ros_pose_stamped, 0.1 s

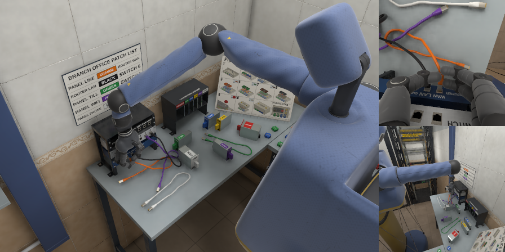R 776 134 75, -3 -3 -100, -8 100 -3, 0, tips 0 -12 159, 15 6 161, -15 13 161. Base. Camera -125 637 1205, 54 -51 -67, -69 -73 1
pose: {position: {x: 0.7762, y: 0.1345, z: 0.0752}, orientation: {x: 0.039, y: -0.999, z: 0.013, w: 0.015}}
gripper: {position: 0.0000}
thumb: {thumb_x: 0.0000, thumb_y: -0.0122, thumb_z: 0.1592}
index: {index_x: 0.0152, index_y: 0.0060, index_z: 0.1613}
middle: {middle_x: -0.0152, middle_y: 0.0126, middle_z: 0.1608}
base: {forward: 0.0000, left: 0.0000, turn_left: 0.000}

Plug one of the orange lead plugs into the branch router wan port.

pose: {position: {x: 0.7762, y: 0.1348, z: 0.0757}, orientation: {x: 0.038, y: -0.999, z: -0.001, w: 0.014}}
thumb: {thumb_x: 0.0000, thumb_y: 0.0034, thumb_z: 0.1492}
index: {index_x: 0.0152, index_y: -0.0067, index_z: 0.1528}
middle: {middle_x: -0.0152, middle_y: -0.0010, middle_z: 0.1534}
